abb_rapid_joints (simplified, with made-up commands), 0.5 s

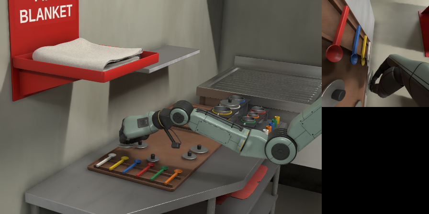R joints -72 34 74 -11 -46 -48, 377 746 64, 72 28 -64, -29 95 9, 2, tips 19 41 148, 22 70 150, 8 53 79, -14 49 71. Torso joints 545. Base. Camera -1286 713 716, 95 -5 -30, -3 -100 5
MoveAbsJ [-72.3,34.0,74.2,-10.8,-46.1,-47.6], v10, fine, tool0;
g_MoveTo 1.6;
Set_thumb [19.4,41.0,148.3];
Set_index [22.0,70.2,150.0];
Set_middle [8.0,53.1,79.2];
Set_ring [-13.5,49.3,70.9];
Set_torso [545.1];
Set_base [0.0,0.0,0.0];

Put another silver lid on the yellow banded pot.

MoveAbsJ [-69.8,31.8,80.5,-7.6,-49.5,-51.6], v80, fine, tool0;
g_MoveTo 0.2;
Set_thumb [20.6,49.8,145.9];
Set_index [23.3,61.7,147.5];
Set_middle [8.1,54.2,75.8];
Set_ring [-13.5,51.0,67.1];
Set_base [-0.2,0.0,0.0];
